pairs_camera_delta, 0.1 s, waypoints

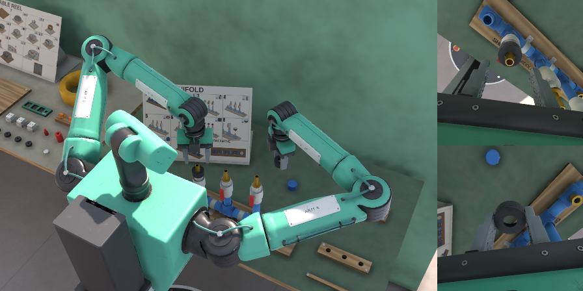R 206 51 1665, 5 69 72, 32 67 -66, 41. L -71 45 1639, 3 70 72, 100 -2 -2, 57. Base. Camera 1443, -5 -70 -71

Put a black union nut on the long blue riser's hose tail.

R: position x=-12 y=+2 z=-27 rotation rx=-0.6 ry=-0.4 rz=+0.3 grip=-10 | L: position x=+0 y=+0 z=+0 rotation rx=-0.2 ry=+0.6 rz=-0.1 | base forward=+0 left=+0 turn_left=+0.0
